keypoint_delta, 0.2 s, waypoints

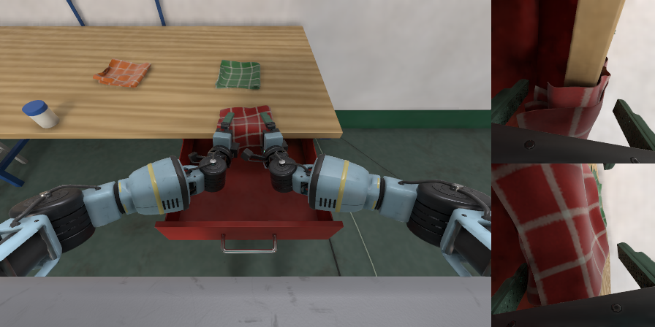R 60 491 472, -18 24 95, -3 -97 24, 110. L -50 494 475, 17 25 95, 4 -97 25, 110. Base. Head 0 55. Camera 1276, 0 82 57, 100 0 0

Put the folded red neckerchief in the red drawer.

R500485497500500500500500500 L500485497501502500500501498 B500500500 E503501
